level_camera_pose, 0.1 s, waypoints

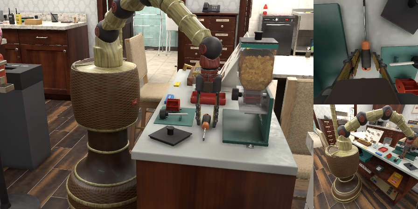R 193 460 1137, 0 100 0, -98 0 20, 45. Base. Camera 1241, 0 33 94, 100 0 0
R548615534500600500402500520045 B500500500

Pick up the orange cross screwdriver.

R548614534501600499402501520005
